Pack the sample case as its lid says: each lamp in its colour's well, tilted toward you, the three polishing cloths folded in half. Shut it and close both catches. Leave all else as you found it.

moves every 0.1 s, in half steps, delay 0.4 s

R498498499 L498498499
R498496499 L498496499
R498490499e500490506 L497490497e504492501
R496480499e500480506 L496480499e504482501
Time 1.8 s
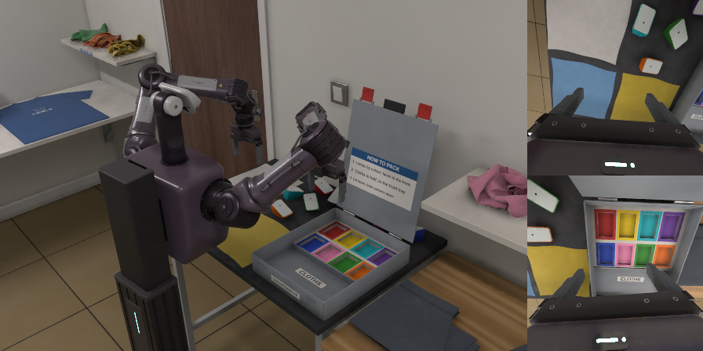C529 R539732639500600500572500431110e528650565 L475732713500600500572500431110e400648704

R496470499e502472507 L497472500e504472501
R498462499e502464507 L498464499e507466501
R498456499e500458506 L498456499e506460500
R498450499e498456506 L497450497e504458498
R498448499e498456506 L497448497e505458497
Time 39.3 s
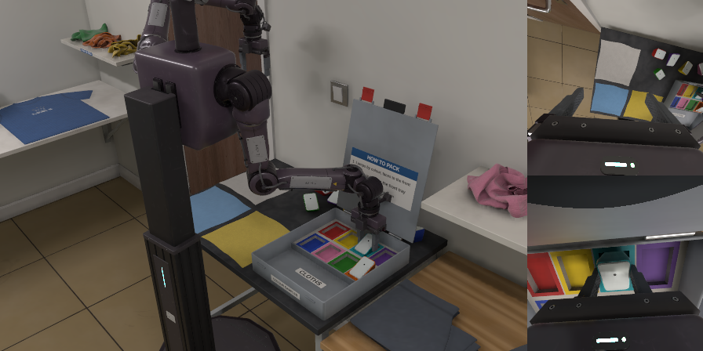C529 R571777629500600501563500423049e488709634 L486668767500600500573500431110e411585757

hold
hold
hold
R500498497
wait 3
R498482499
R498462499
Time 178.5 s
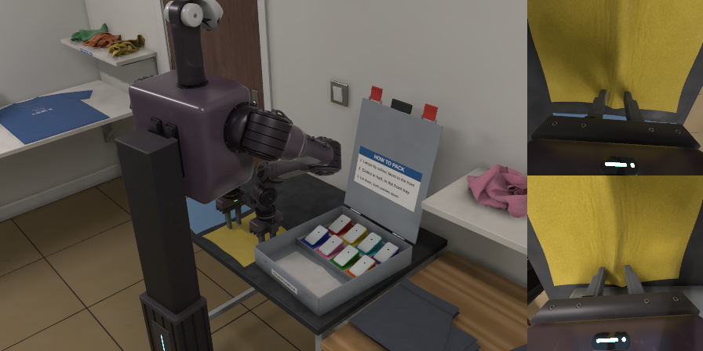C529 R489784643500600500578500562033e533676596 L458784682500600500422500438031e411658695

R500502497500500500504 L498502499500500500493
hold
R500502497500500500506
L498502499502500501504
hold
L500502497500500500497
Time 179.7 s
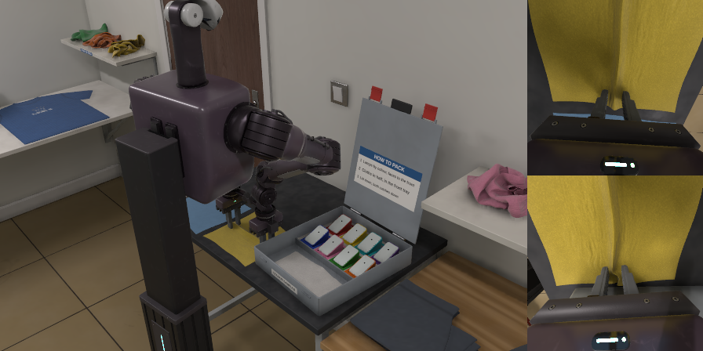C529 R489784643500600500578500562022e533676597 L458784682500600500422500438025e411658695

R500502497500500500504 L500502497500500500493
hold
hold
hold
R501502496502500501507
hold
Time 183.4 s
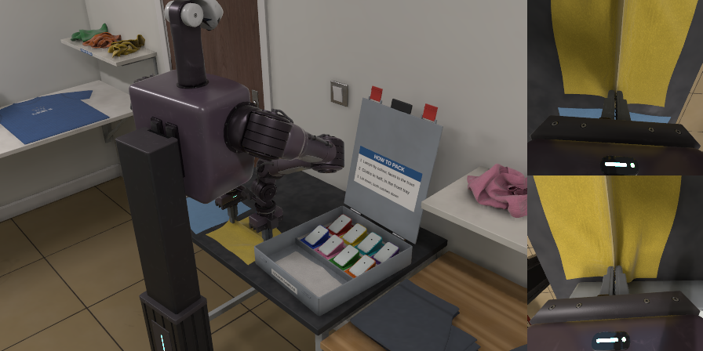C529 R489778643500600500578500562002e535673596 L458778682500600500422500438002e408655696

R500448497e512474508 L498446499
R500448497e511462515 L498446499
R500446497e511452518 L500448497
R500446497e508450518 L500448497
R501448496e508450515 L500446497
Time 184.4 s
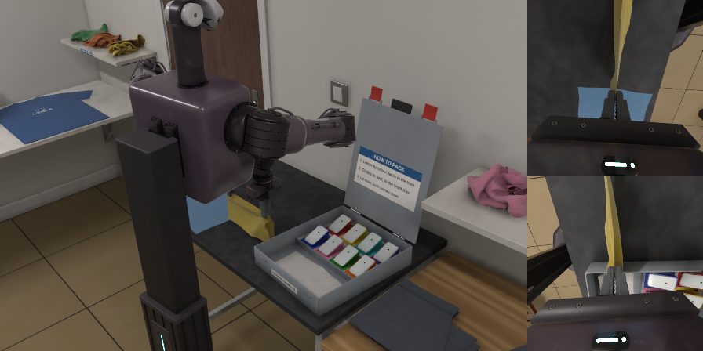C529 R489750643500600500578500562002e543655600 L458750682500600500422501438002e397641697

R501476496e499474504 L500474497
R500482497e500476503 L501482498
R500490497 L500490497
hold
hold
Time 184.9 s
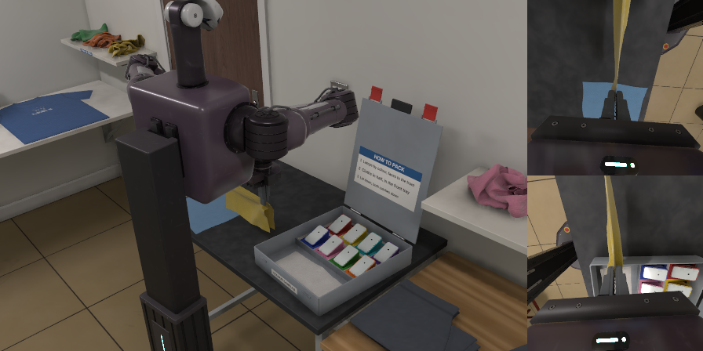C529 R489738643500600500578500562002e544642603 L458738682500600500422501438002e394636696

hold
hold
R501500496
R504500493 L501498496
hold
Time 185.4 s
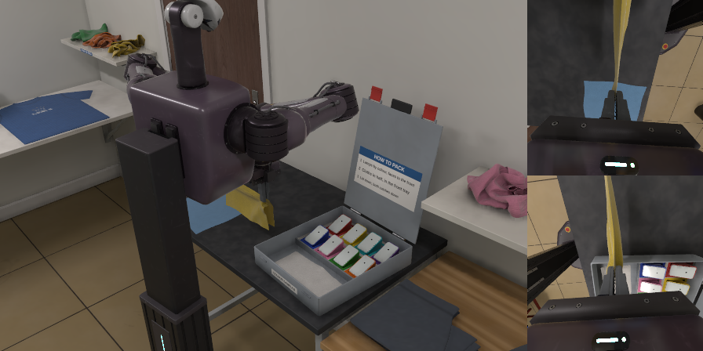C529 R489736643500600500578500562002e544639603 L458736682500600500422500438002e393636696

hold
hold
hold
hold
R506498490 L507500492
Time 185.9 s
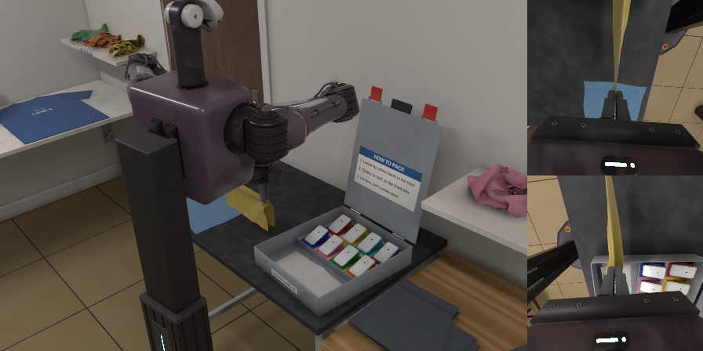C529 R489736643500600500578500562002e545639603 L459736682500600500422500438002e393636696

R513498485 L513498488
R523500480 L521498481
R528500474500502500500 L528498477e540496509
R533498468 L535498472e547498509
R540498463 L540498466500502500500e553500509
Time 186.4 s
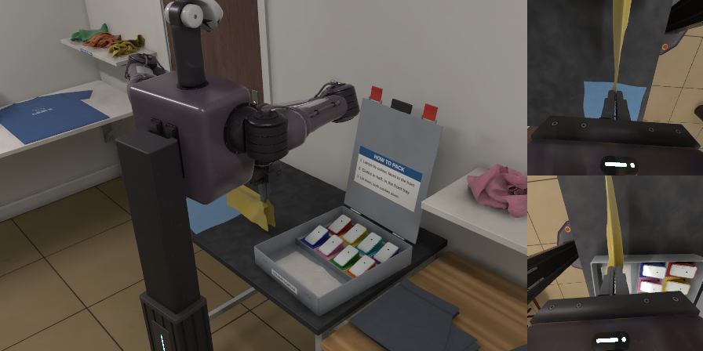C529 R490736642500600500578500562002e545639602 L459736681500600500422500438002e394636696

R546498456 L547498458
R552498452500502500500 L554496457
R556500451 L556498454502502501500
R555498449498502499500 L556496454
R555498449498502499500 L555496452500502500500
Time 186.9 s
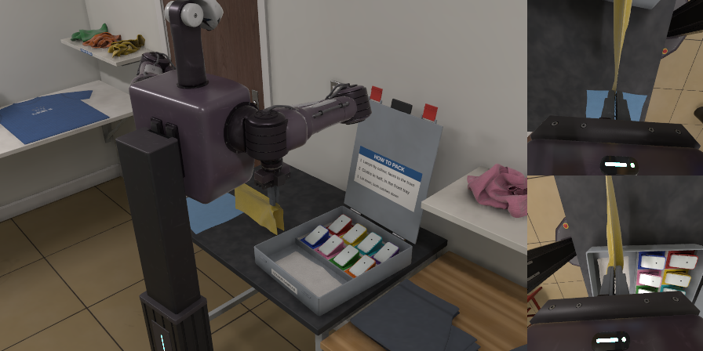C529 R498736635499600500579500562002e552638595 L467736675500600500421500438002e405636698

R553498451 L553498454e574500488
R553498451498502499500 L553498454500502500500e577504482
R555498449e522486435 L555498455e575506478
R555498452500502500500e519486432 L555498455
R555500452e515490431 L555498455500502500500
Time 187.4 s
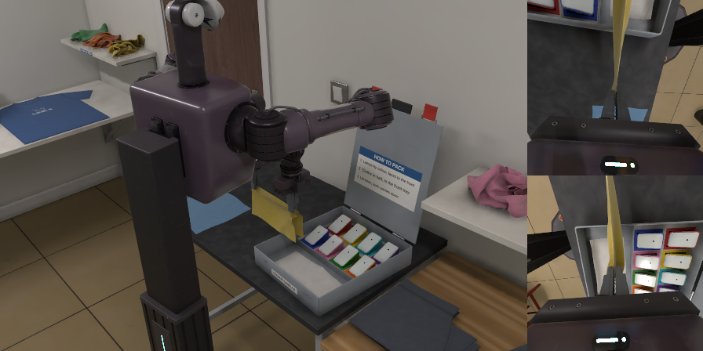C529 R513735623499600501580500560002e563636578 L483735663500600500420500440002e425638698

R553500451498502499500 L553498454e571490467
R553498451 L552498455e568484464
R553498451500502497500 L554498457501502498500e563496462
R552500452 L554500457e561506457
R552502452498502499500 L552500458502502501500e558506455
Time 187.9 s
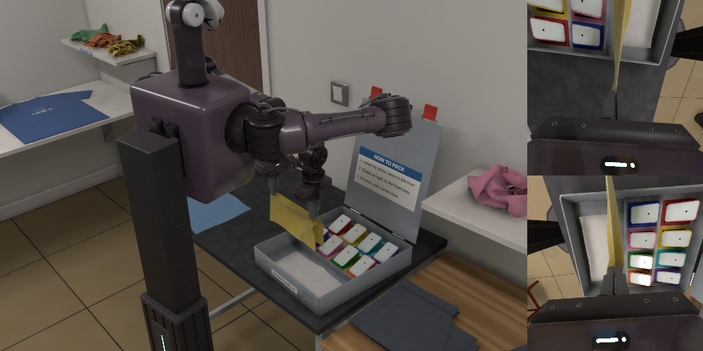C529 R528735610499600501581500559002e569633558 L499735651500600500419500441002e444639692

R551504457498504499500 L548504460e553510454
R537522466 L535520469500502500500e537518463
R520538480 L517538483e522524474
R507544492e499522502 L504546495e516524482
R500542500e502534504 L496544502
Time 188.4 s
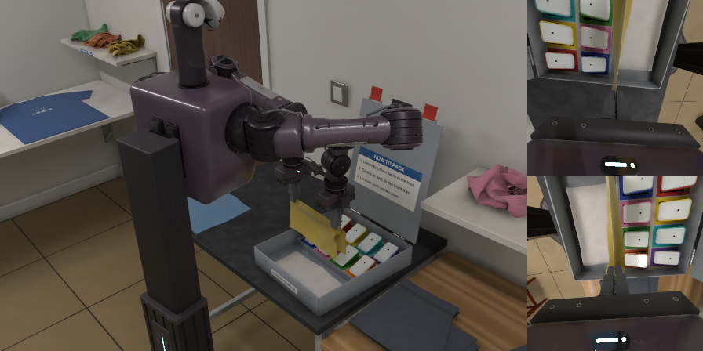C529 R543735597500600501581500558002e570631537 L515735638500600500418500442002e462638681

R497536500 L495536503
R497530497 L494528500e500528494
R498522499 L494522500e498526496
R498516499 L494516500
R494510498 L492512501
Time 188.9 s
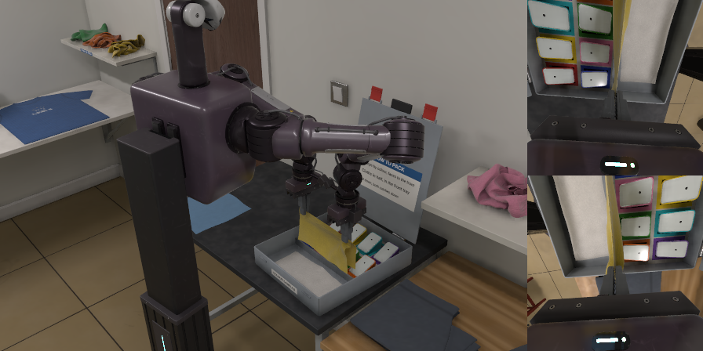C529 R548745592500600500582500557002e569636532 L520745633500600500418500443002e468644674

R490510496 L487510499
R487514494 L484512497
R484516491 L481516494
R479516487 L477518490
R476518485 L474518488
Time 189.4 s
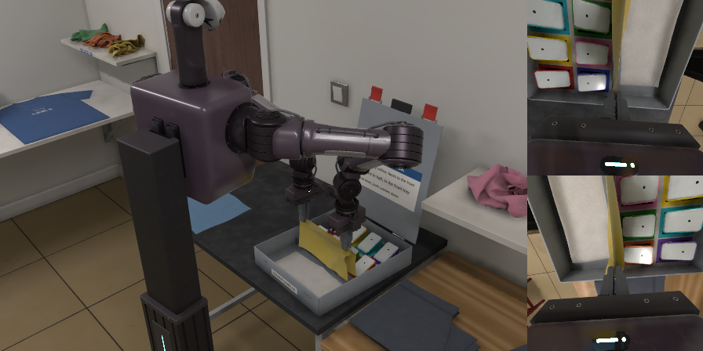C529 R548751592500600500582500557002e569639533 L520751633500600500418500443002e468648673

R475516483 L471516485
R473514482e495522490 L469514484
R473514482 L469514487
R475516483 L472516486
R473518485 L472518486
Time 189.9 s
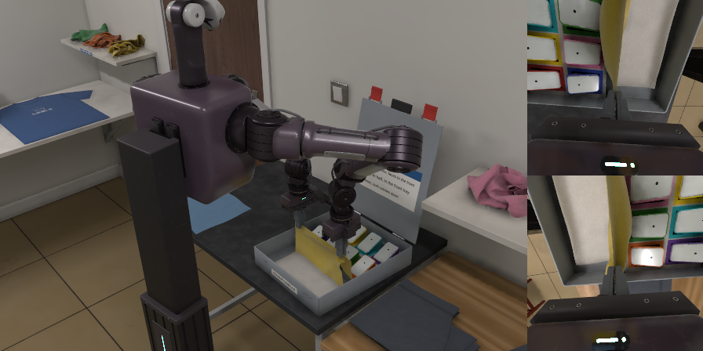C529 R544755589500600500582500557002e569642533 L516755630500600500418500443002e467652674

R473518485 L472518486
R476518485 L472518489
R476520485 L474520488
R478522486 L474522488
R479524487 L475524489
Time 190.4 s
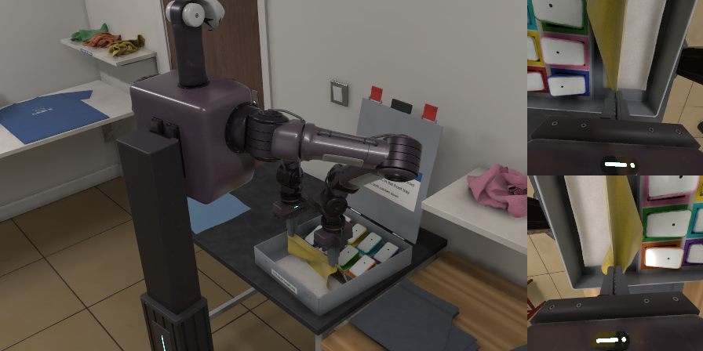C529 R537760584500600500582500557002e568646531 L509760625500600500418500443002e465655674

R481524489e494524498 L477524490
R479526487 L477526490
R481526489 L478526492
R482528490 L480528493
R485530490 L482528493e504512490
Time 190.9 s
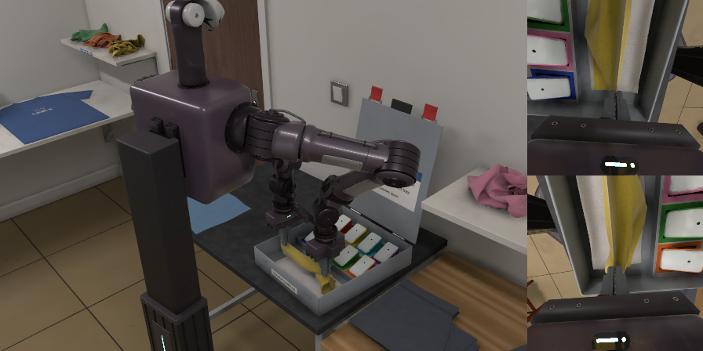C529 R531766580500600500582500557002e567650531 L503765621500600500418500443002e464659673

R488530492 L484528494
R488526492 L485526495
R490522494 L487524497
R491520495 L489520498
R493518496 L487516499
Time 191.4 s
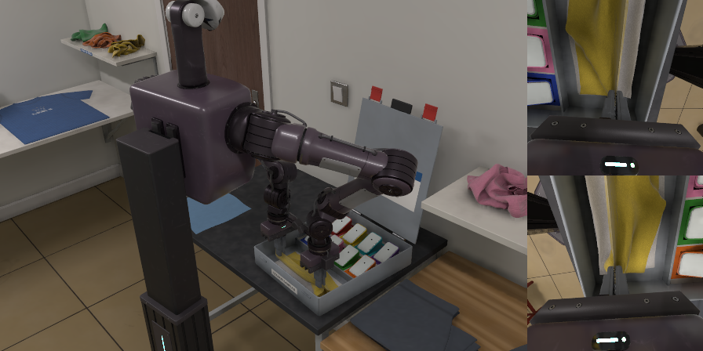C529 R527773577500600500582500557002e566655532 L499773618500600500418500443002e464664671

R493512496 L490512499
R494508498 L493508502
L493504502
hold
hold
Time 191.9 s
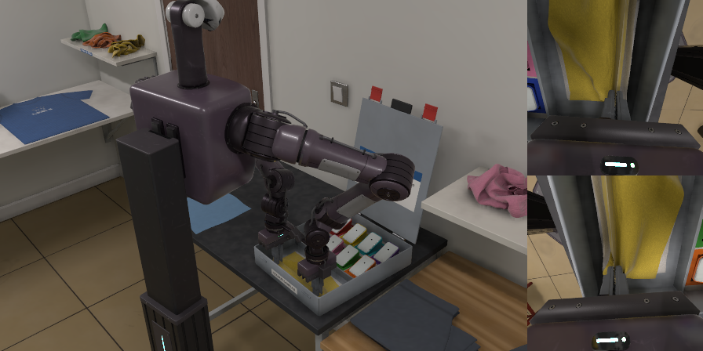C529 R525779575500600500582500557002e565659533 L497779617500600500418500443002e463668669

R499502502
hold
R497498500 L495496503
R496494499 L492492503
R494488498 L487488502
R491486495 L486486501
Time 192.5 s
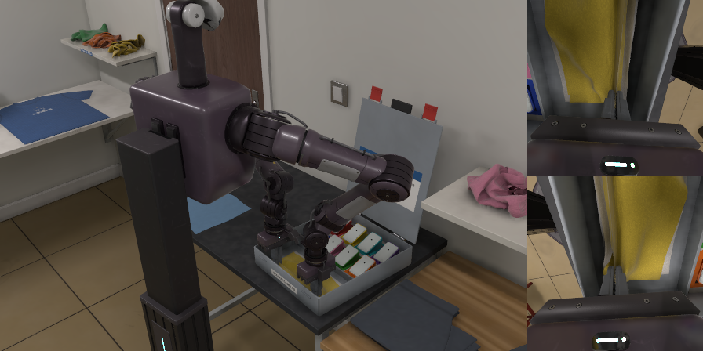C529 R524780575500600500582500557002e565660533 L496780616500600500418500443002e463668668

R490486494 L486486501
R491488492 L484488500
R492496493 L489496501
R495508496 L490506502
R497514497e496512499 L492512503
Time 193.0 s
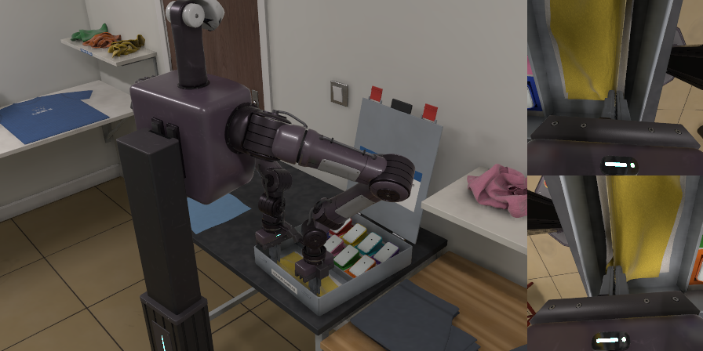C529 R523778574500600501582500557002e565659532 L495778616500600499418500443002e463667670

R498514499e494514495 L493514505
R500510497 L495510503
R500508497 L495508503
hold
R498502499
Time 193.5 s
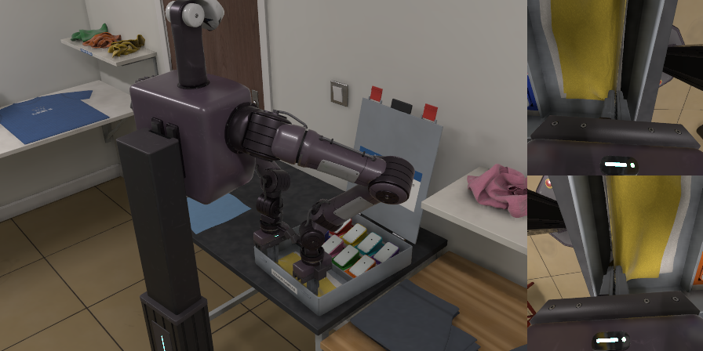C529 R521778574499600501582500557002e564660531 L493778615500600499418500443002e462668670

hold
hold
R498500499498500499513 L495500506503500500513
hold
hold
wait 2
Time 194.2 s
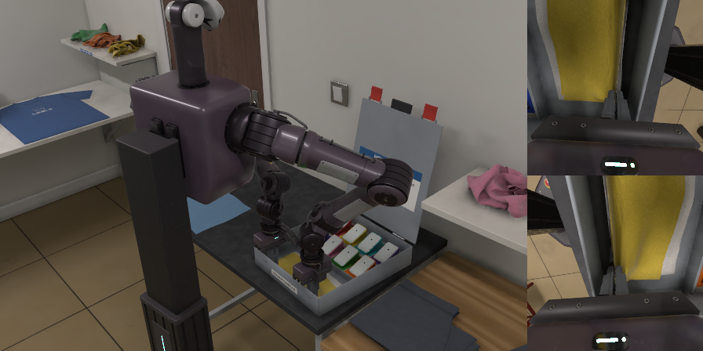C529 R521780573500600501582500557002e564661531 L493780615500600500418500443002e462669669

R497500503
hold
hold
hold
hold
R496498502
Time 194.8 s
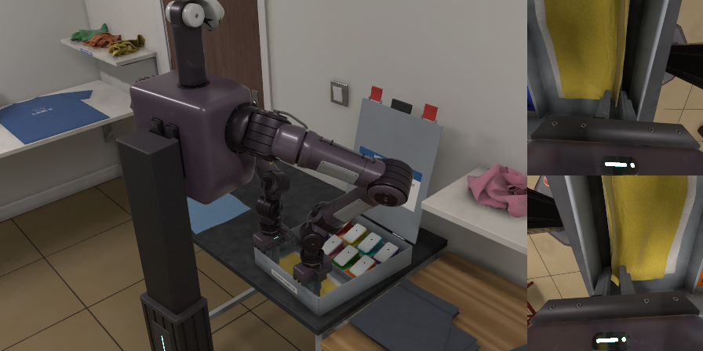C529 R522780573500600500582500557015e564661531 L493780616500600501418500443015e462669669

R495498503 L496500502
R495498503
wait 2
R497490500 L497490500
R497482500 L497482500
R500474500 L497474500
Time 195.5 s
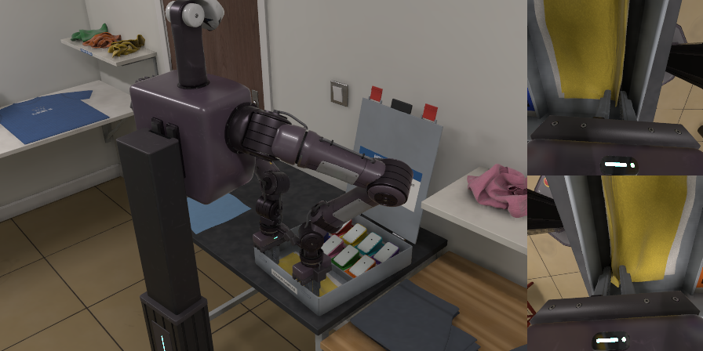C529 R521780574500600500582500557015e564661532 L493780616500600501418500443015e462669669

R500466500 L497466500e505480510
R497456500 L499458502e505474512
R497448500500500500504 L496450502500500500504e501474514
R495444509 L495442506e499468520
R493446520500500500507 L491444516500500500507
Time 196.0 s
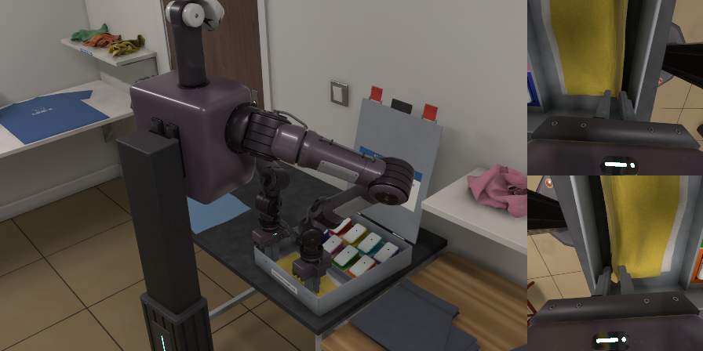C529 R521775574500600500582500557015e564660530 L493775616500600501418500443015e462667671

R484464539 L483464538
R476486558500498500504 L474486557499498502504
R472498569 L472498566
R472500569498498499503e501522588 L472500566500500500503
R472498566e496518587 L472500563
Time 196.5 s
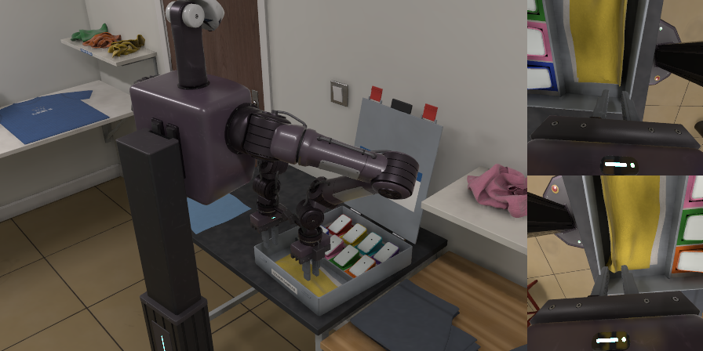C529 R521762577500600501582500557022e565654527 L492761618500600501418501443022e462659676

R473498564500500500503e491516577 L472498560500498500503
R473498564 L472498563
R472498566500498500504 L473498564500498500504
R472498566 L471500564e451474526
R475498566500498500503 L472498563501498498503
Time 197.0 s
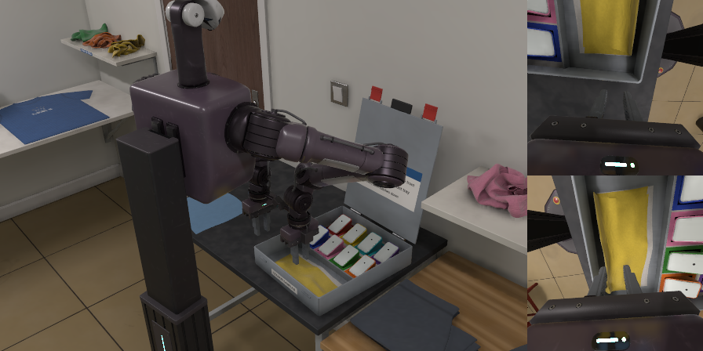C529 R513761596500600500581500558031e565660549 L484761637500600500418500442032e449653687

R475498566 L472498563
R473498564501498498503 L472498563500498500503
R475498563 L475498563e441496513
R476498564502498501504 L475498563500498500503e440502508
R476498564 L472498563
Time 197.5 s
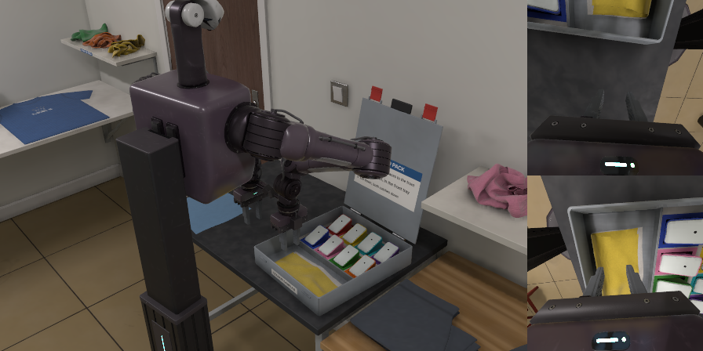C529 R507761612500600500581500559038e560665568 L478761653500600500420500441039e435647695

R476498564 L473498561500500500503
R477498557500498500500 L477498554
R481496550501498498504 L481498547502498501500
R486498538e474494536 L483498538
R489498531 L487498531
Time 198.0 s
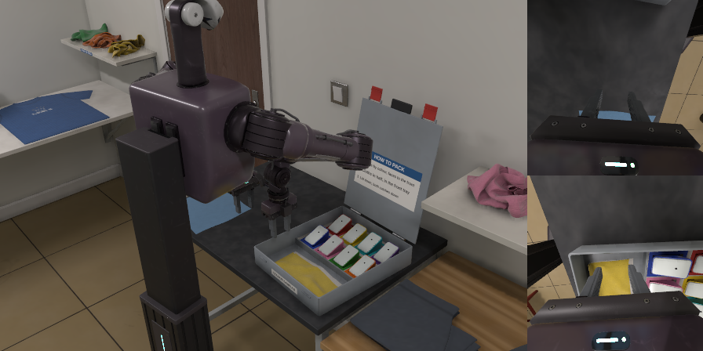C529 R500761633500600500580500561045e551667584 L470760673500600500420500439048e418645698

R492498522 L492498522
R493498515 L495498515501500498503
R498498506 L498498506
L497498500
hold
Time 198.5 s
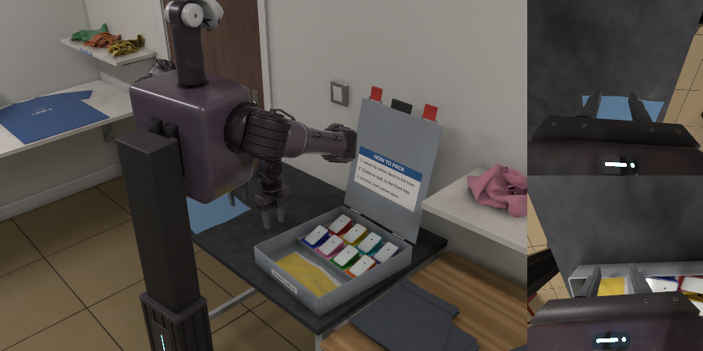C529 R495760646500600500579500561049e543666595 L465760685500600500421500439048e410643698

R500500497
hold
hold
hold
hold
hold
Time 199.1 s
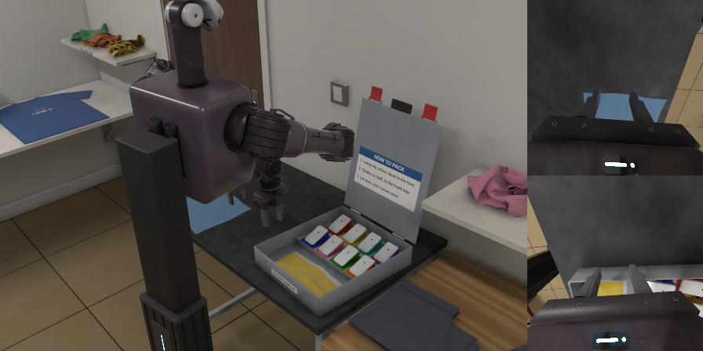C529 R494760647500600500579500561049e541666596 L464760687500600500421500439051e408642698

R502498494 L502498494
R504498493
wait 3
B500501500
B500507500
B500516500
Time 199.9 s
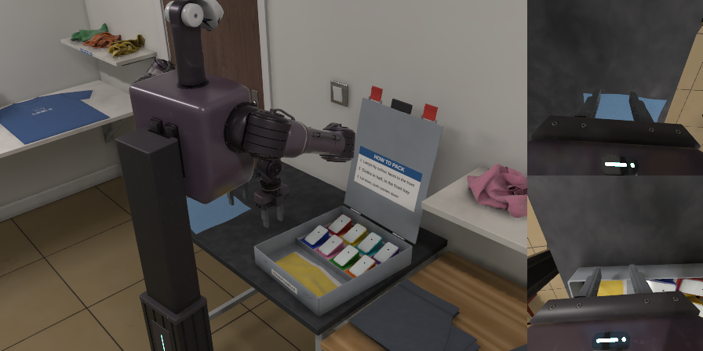C529 R495760647500600500579500561049e542666596 L464760686500600500421500439051e409642698

L497498500 B501526500
B501535500
B501542500
B501547500
B501551500
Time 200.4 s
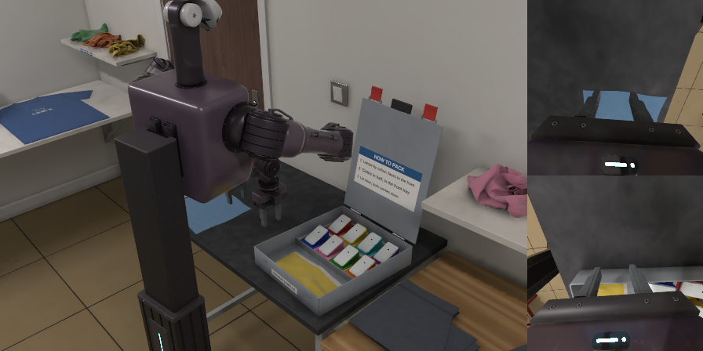C529 R493760648500600501579500561049e540666598 L463760688500600501421500439051e406642700

B501553500
B501553500
B501552500
B501550500
B501545500
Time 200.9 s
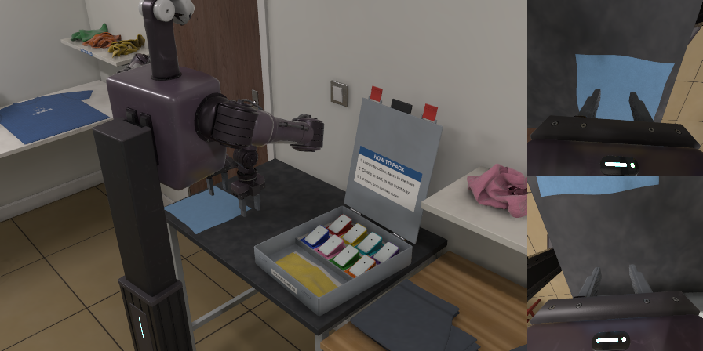C529 R475760666500600500579500561049e523666615 L445760705500600500421500439051e389642717

B501539500
B501531500
B500523499
B500514499
hold
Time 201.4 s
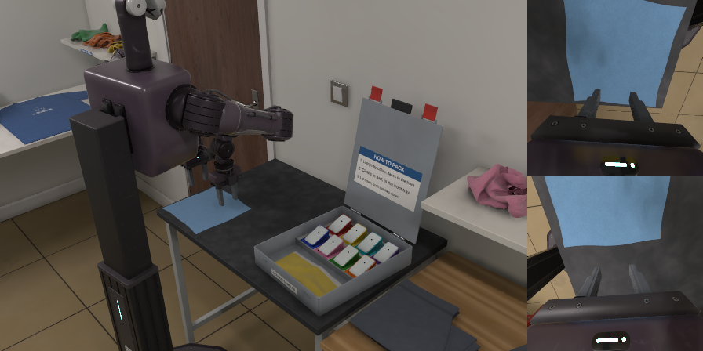C529 R453760687500600500579500561049e503666635 L423760727500600500421500439051e369642737

hold
hold
hold
hold
R497500500 L497500500
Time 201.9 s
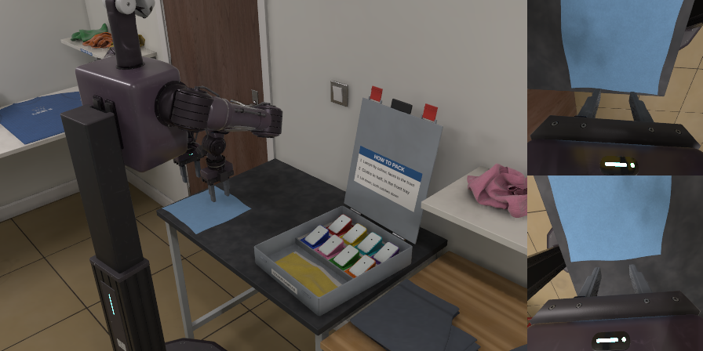C529 R447760693500600500579500561049e495666642 L417760733500600500421500439051e362642745

R498506499 L498506499
R498512499 L498512499500500500497
R497522500 L497520500e500522497
R496530502500500500497 L496528502e498528496
R495538503 L492538503e504528495
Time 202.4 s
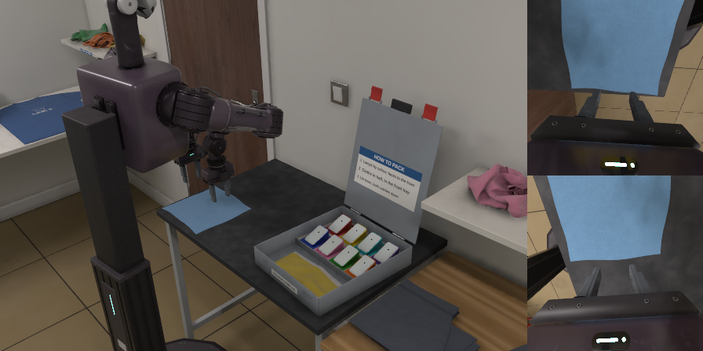C529 R448761693500600500579500561049e495666642 L417761733500600500421500439051e362642745

R492542506500498500500 L492544503
R490546505 L490548505500498500497
R495544503 L493544505
R497536500 L497536500
R498526499 L498526499
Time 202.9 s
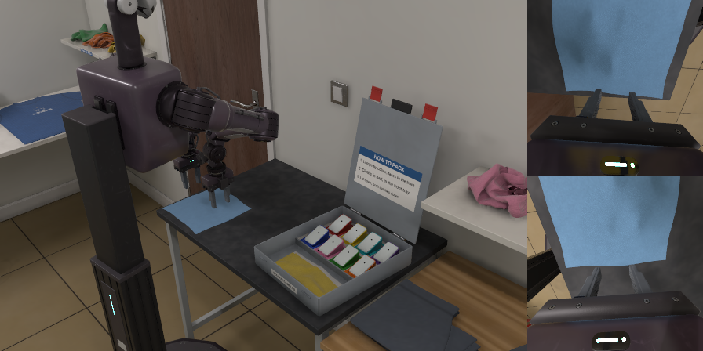C529 R447769695500600500579500561049e491669643 L416769734500600500421500439048e362648744

R498518499 L501518498
R500516497 L500516497
R500514497 L500514497
R500514497 L500512497
R500512497 L500510497
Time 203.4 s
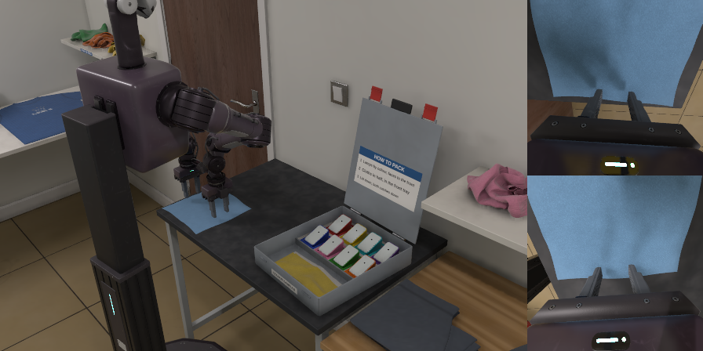C529 R445780696500600500579500562046e486674644 L415780735500600500421500438045e365654743

R500510497 L500508497
R500506497 L500506497
R500504497 L500504497
R500504497500500500497
hold
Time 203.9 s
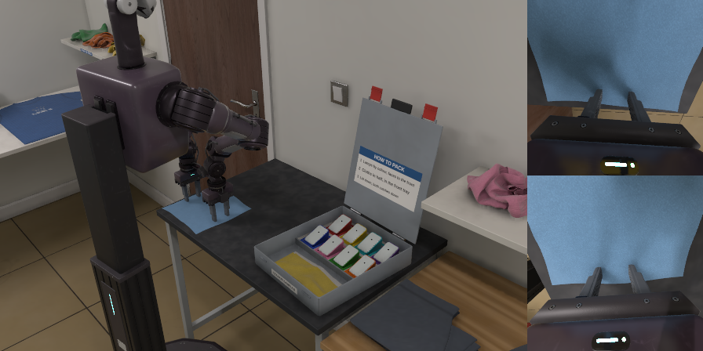C529 R445784696500600500579500562046e483676644 L415784735500600500421500438045e366657742

hold
R500504497500500500496
hold
hold
R500504497500500500493 L500504497500500500493
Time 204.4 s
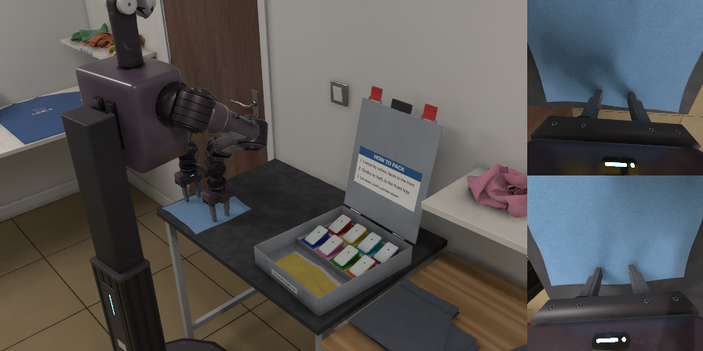C529 R445784696500600500579500562044e483676644 L415784735500600500421500438045e367657742

hold
hold
L500504497498500499504
hold
L498504499500500500500
R501504498502500501493 L498504499500500500493
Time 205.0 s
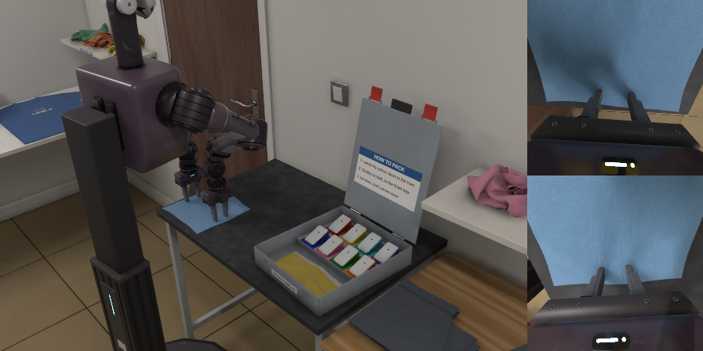C529 R445784696500600499579500562037e483676645 L415784735500600500421500438045e367657742

hold
hold
hold
L500504497500500500497
hold
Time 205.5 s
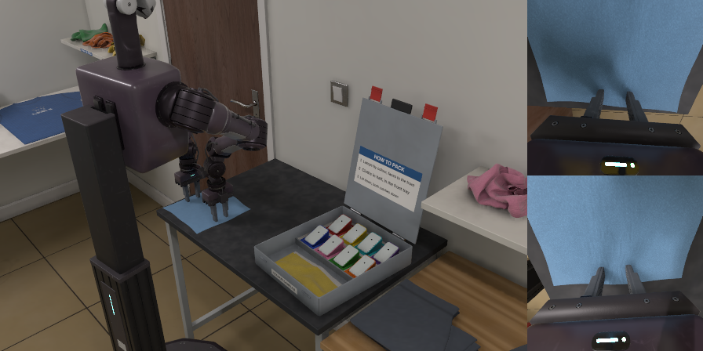C529 R445784696500600500578500562037e483676644 L415784735500600500421500438039e367657742

R501504496500500500493 L498504499500500500493
hold
hold
hold
R501504496500500500493 L497504497500500500493
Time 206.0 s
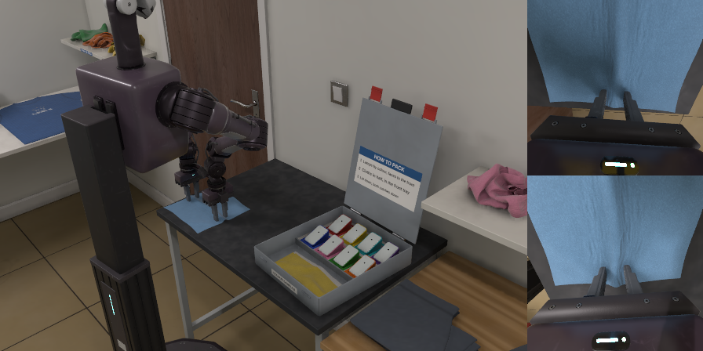C529 R445784696500600500578500562030e483676644 L415784735500600500421500438030e367657742

hold
hold
hold
R503504497500500500494 L497504497500500500495
hold
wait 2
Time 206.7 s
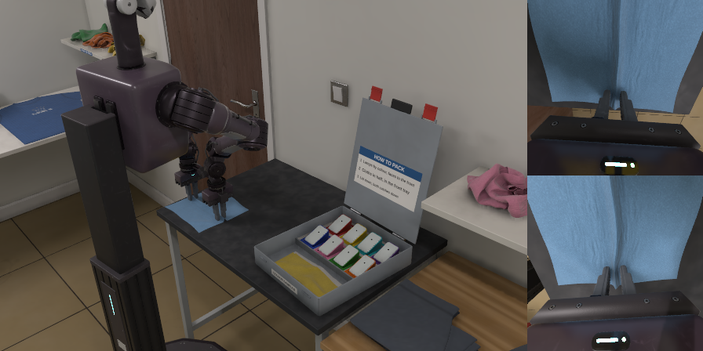C529 R445784696500600500578500562017e483676644 L415784735500600500421500438017e366657742

R503504497500500500496 L495504496500500503496
hold
R501504496500500500497 L498504496500500500497
hold
hold
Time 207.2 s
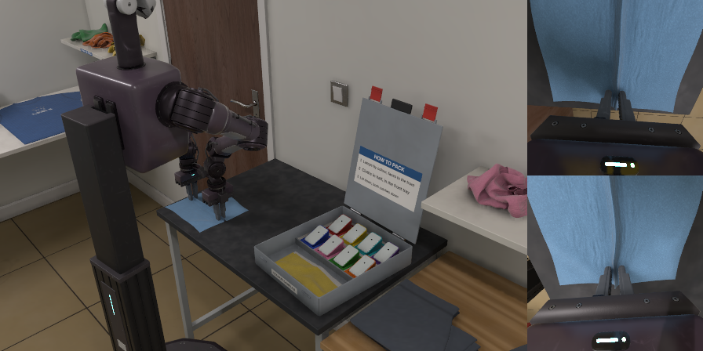C529 R445784696500600500578500562007e483676644 L415784735501600500421501438007e366657742

hold
R501504496500500500497 L495504496499500502497
hold
hold
R501498496500500500504 L498498496500500500504
R501490496 L498490496
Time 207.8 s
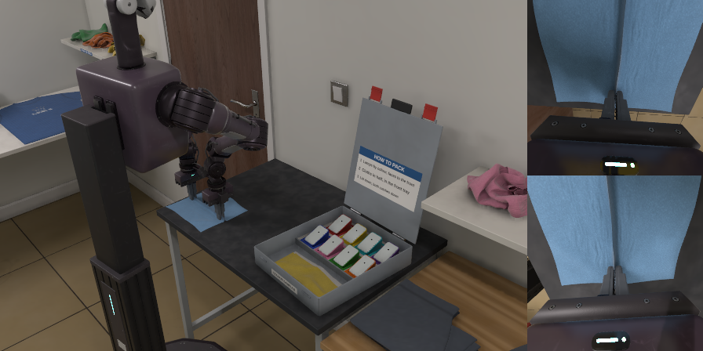C529 R445784696500600500578500562002e483676644 L415784735501600500421501438002e366657742

R500478497 L497478497
R500468497 L497468497e495478506
R501460496 L500460497
R501454496 L500452497
R501446498e516474506 L500446497
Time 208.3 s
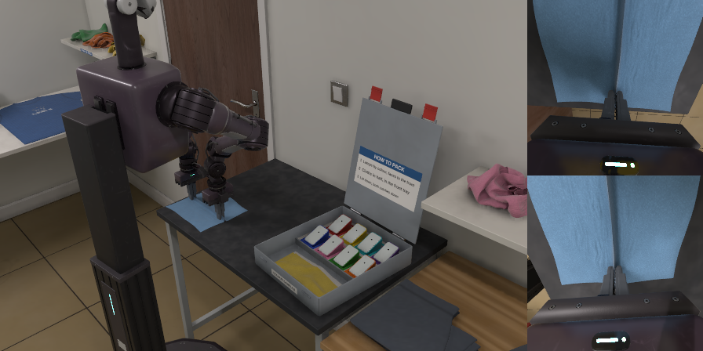C529 R445783696500600500578500562002e484676644 L415783735500600499421500438002e366657742

R500442497e518470507 L501440498
R500438497 L500436497
R500438497 L500436497
R500438497e515458513 L500438497
R501438496e514440520 L500438497
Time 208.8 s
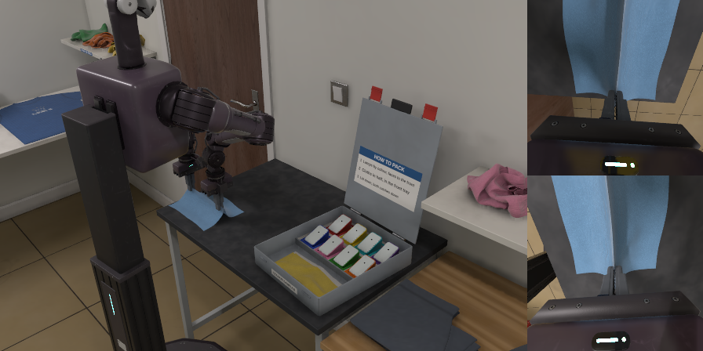C529 R445772696500600500578500562002e488671644 L415772735500600500421500438002e361650744

R505440494e515432519 L505440494
R512442489e516436512 L514442491
R526448483e528440495 L526448483
R535456475e529444488 L537454476
R541460472e532454478 L543458471
